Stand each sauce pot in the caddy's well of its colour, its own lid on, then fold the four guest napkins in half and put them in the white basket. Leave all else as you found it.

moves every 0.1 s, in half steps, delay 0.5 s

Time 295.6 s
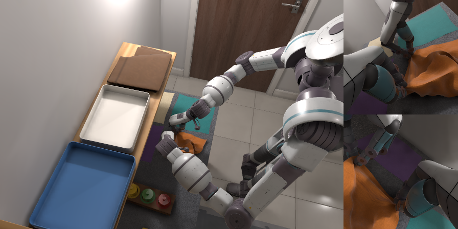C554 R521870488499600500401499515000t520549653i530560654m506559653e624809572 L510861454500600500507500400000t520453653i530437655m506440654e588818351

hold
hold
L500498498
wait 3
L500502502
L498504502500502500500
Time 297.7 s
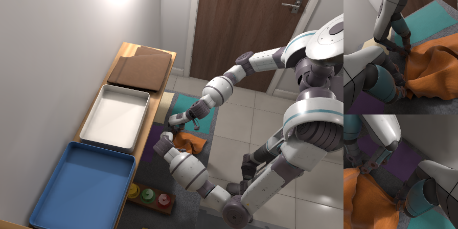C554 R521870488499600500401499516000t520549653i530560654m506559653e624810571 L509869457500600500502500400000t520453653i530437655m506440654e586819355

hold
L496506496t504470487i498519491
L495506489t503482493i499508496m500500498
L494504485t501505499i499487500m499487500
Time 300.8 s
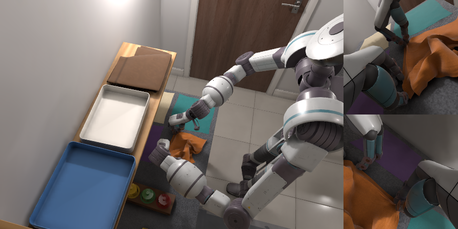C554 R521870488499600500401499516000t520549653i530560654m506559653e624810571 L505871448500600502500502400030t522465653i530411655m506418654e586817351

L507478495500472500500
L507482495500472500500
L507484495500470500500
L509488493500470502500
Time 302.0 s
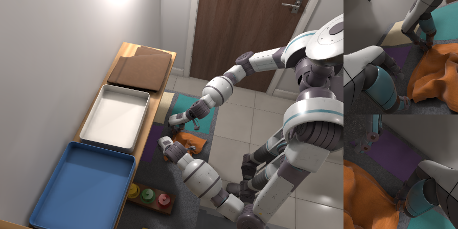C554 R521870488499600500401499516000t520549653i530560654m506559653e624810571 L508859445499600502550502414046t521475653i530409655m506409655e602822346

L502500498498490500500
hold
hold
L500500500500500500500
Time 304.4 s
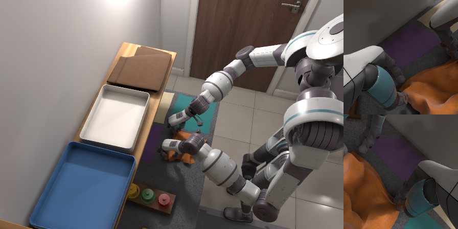C554 R520870489498600501400498492000t519549653i530560654m506559653e624804577 L513864446499600501595502470028t522465653i530418654m506417654e626836369

L500514500
R500500500 L500510500
Lt500501500
hold
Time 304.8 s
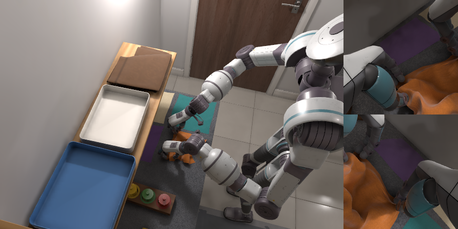C554 R520870489498600500401498490000t519549653i530559654m506559653e624803578 L514869446499600500597501474029t521467653i530417654m506417654e629838372

hold
Lt500501501
Lt500500501i500501500m500502500
Lt500496500i500504500m500505500
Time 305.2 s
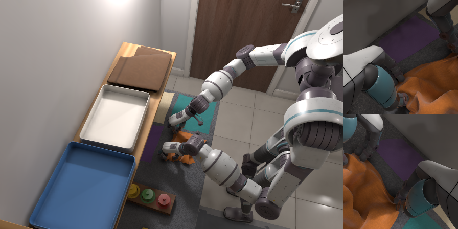C554 R521870489498600500401498490000t519549653i530559654m506559653e624803578 L514871446499600500597501474030t521467653i530417654m506417654e629838372

Lt500495500
Li500504500m500505500
Lt500495500i500504500m500505500
Lt501500500i500504500m500505500
Li500504500m500505500
Li500504500m500505500
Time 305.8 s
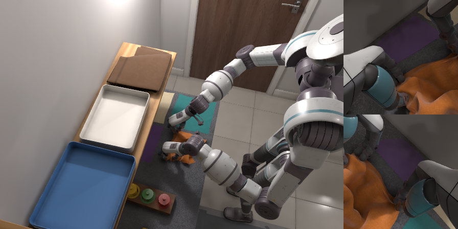C554 R521870489498600500401498490000t519549653i530559654m506559653e624803578 L514871446499600500597501474026t521466653i529419654m506420654e629838372

Li500504500m500505500
Li500505500m500505500
Li500505500m500505500
Li500505500m500505500
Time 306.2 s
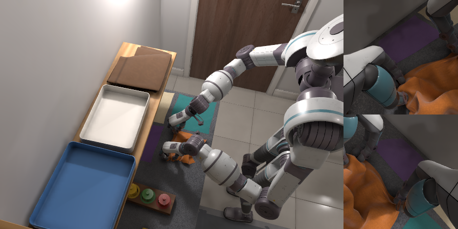C554 R521870489498600500401498490000t519549653i530559654m506559653e624803578 L514871446499600500597501474020t521465654i529424654m506426655e629838372

Li500505500m500506500
Li500505500m500506500
Li500505500
Lt500496500m500501500
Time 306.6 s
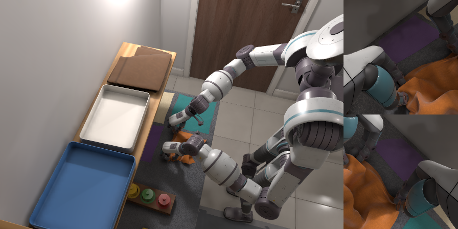C554 R521870489498600500401498490000t519549653i530559654m506559653e624803578 L514871446499600500597501474015t521466653i529429655m506432655e629838372

Lt501485497i500508497m500504498
Lt502473492i499515493m501507495
Lt504467488i499518491m501510494
hold
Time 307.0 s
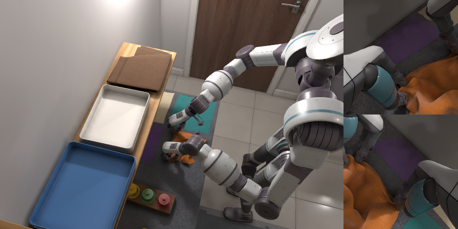C554 R521870489498600500401498490000t519549653i530559654m506559653e624803578 L514871446499600500597501474008t521465653i529435655m506439655e629838372

Lm501507496
hold
Lt503471489i498518492
hold
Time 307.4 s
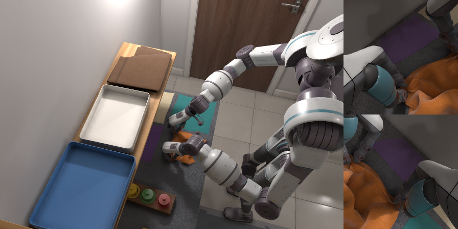C554 R521870489498600500401498490000t519549653i530559654m506559653e624803578 L514872446499600500597501474000t521459652i529440654m506442653e629838372

Li498519491
Lt503471489
R500500500 L500500500
R500496500e493494505 L500496498
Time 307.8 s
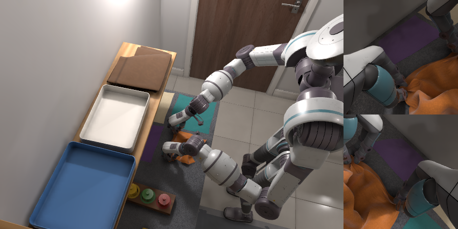C554 R521870489498600500401498490000t519549653i530559654m506559653e624803578 L514872446499600500597501474000t522458652i530440654m506444652e629838372

R502490498 L500488496
R504486498 L500480496
R504480498500502500500 L500472496500502500500i499520491
R506478501500504498500 L501472494500504500500
R508478499500504498500 L501472492
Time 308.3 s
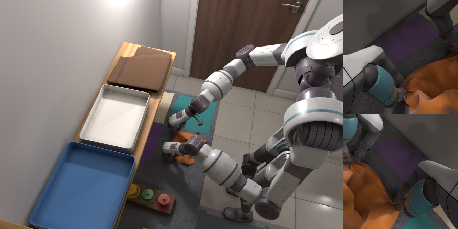C554 R521870489498600500401498490000t519549653i530559654m506559653e624803578 L514871446499600500597501474000t521457652i529439654m506443652e629838372

R508476499500504500500 L501472492500504500500t503470489
R508474499500506500500 L503472492500506498500
R506472499500506498500 L503472492500506498500
R504474498500506498500 L503476492500506498500
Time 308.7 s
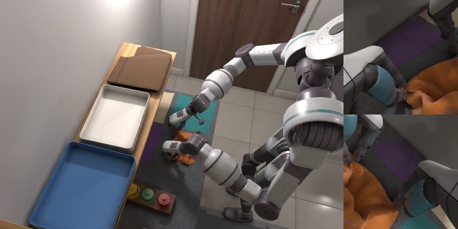C554 R521867489498600500400498491000t519549653i530559654m506559653e624802579 L514867445499600500596501473000t521458652i530439654m506443652e629838371

R504478498500506498500 L501480492500506498500i498521490
R504486498 L501484494
R502492498500502500500 L500492496500502498500
R502496498
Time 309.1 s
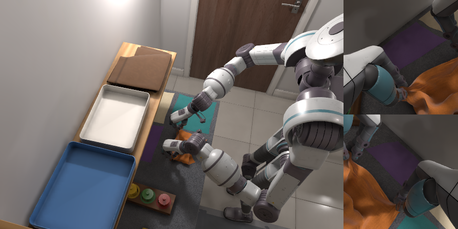C554 R523861488499600500400499495000t519549653i530560654m506559653e624802580 L514861444499600500595501469000t521457653i530439654m506443653e627837368

hold
L500500500
hold
hold
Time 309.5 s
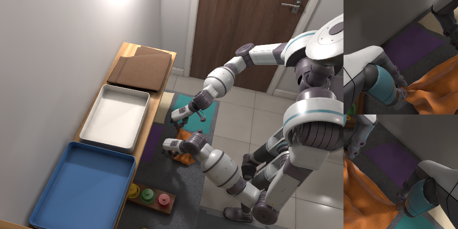C554 R524857488500600500400500498000t519549653i530560654m506559653e623801580 L515857442500600501594500466000t521457653i530439654m506443653e624836366

R502494500 L502496498
R504486500500502500500 L504488498
R508474499e493490505 L508474497
R512462497500504498500 L513464493498502500500
R516452498 L515456492
R521448496500504498500 L517450492500502498500
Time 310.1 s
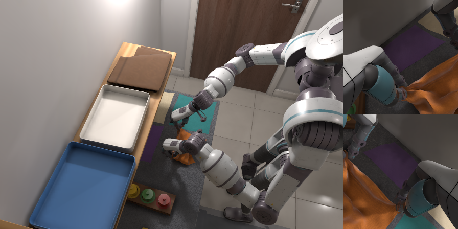C554 R524857488500600500400500498000t519549653i530560654m506559653e623801579 L515856442500600500594500466000t521457653i530439654m506443653e624836365

R521444496 L519448492500502496500
R521444494500502498500 L521448492
R523446494500500496500e487482509 L521450492498502498500
R523446494501500494500e485480508 L521450492498502496500
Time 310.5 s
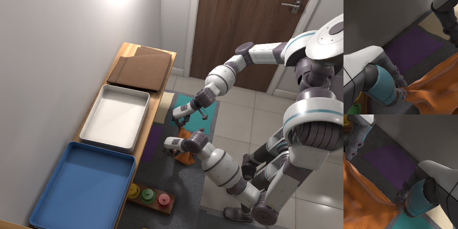C554 R526850487500600500400500500000t519549653i530560654m506559653e623800581 L517850441500600500594500465000t521457653i530439654m506443653e624835364

R525444495e485482506 L521450492498502496500
R525448495498500496500e485488504 L523454492499502494500
R527448495499500494500e485488504 L525454493499502494500
R527448495499500494500e484488502 L523454492499502494500
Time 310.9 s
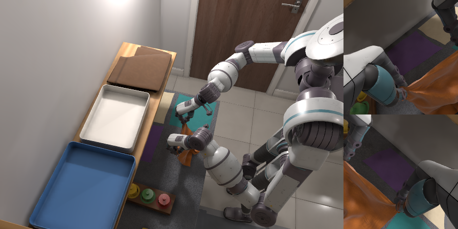C554 R531838486501600500400501502000t519549653i530560654m506559653e622798582 L521839440501600500593499464000t521457653i530439654m506443653e621834363

R525450495499500494500e484486500 L519456494499502494500
R523464494 L519468494499502494500
R515472496500500496500 L513474495498502496500
R510484499 L506486497
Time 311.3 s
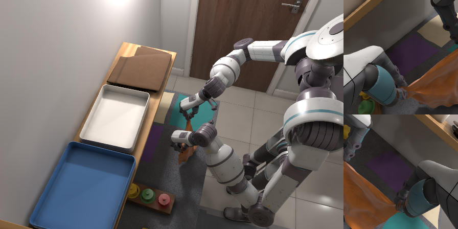C554 R536827485503600499400503502000t519549653i530560654m506559653e619795583 L526829438504600499593496463000t521457653i530439654m506443653e618833362

R504492500 L502494498
hold
hold
hold
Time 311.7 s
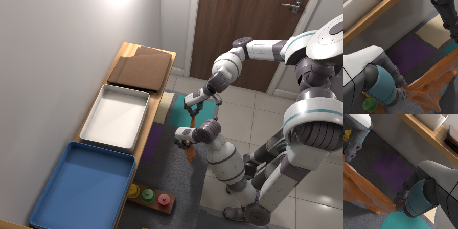C554 R542817484507600498400507502000t519549653i530560654m506559653e616792584 L531820437507600499592493461000t521457653i530439654m506443653e614833363

hold
hold
hold
hold
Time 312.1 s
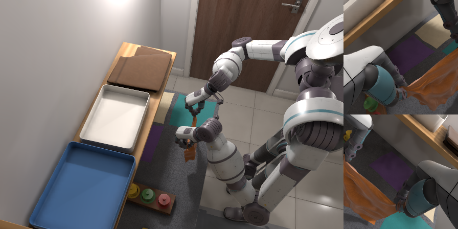C554 R543815484508600498400508502000t519549653i530560654m506559653e615792583 L531819437508600498592492461000t521457653i530439654m506443653e612832363

hold
hold
hold
hold
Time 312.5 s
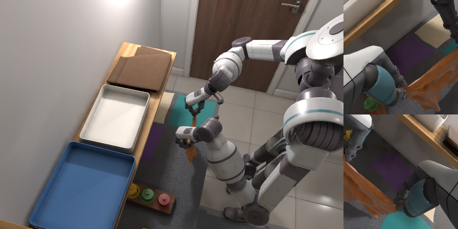C554 R543815484508600498400508502000t519549653i530560654m506559653e615792583 L531819437508600498592492461000t521457653i530439654m506443653e612832363

hold
hold
hold
hold
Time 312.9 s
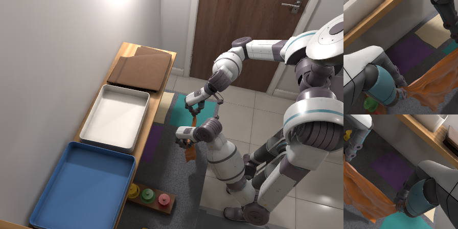C554 R543815484508600498400508502000t519549653i530560654m506559653e615792583 L531819437508600498592492461000t521457653i530439654m506443653e612832364

hold
hold
hold
hold
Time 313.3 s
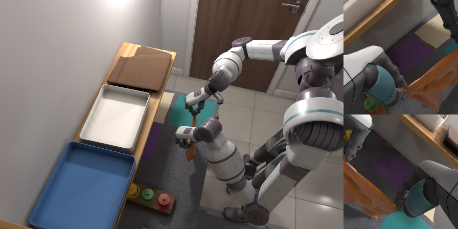C554 R543815484508600498400508502000t519549653i530560654m506559653e615792583 L531819437508600498592492461000t521457653i530439654m506443653e612832364

hold
hold
hold
hold
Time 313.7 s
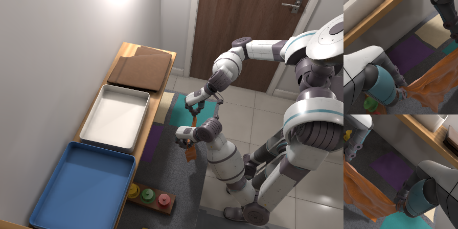C554 R543815484508600498400508502000t519549653i530560654m506559653e615792583 L531819437508600498592492461000t521457653i530439654m506443653e612832364

R504500500 L502502498500502498500
R508500499500498498500 L508502497500504498500
R517502496498498496500 L517502494498508496500
R525500495498498496500 L525502491498512496500
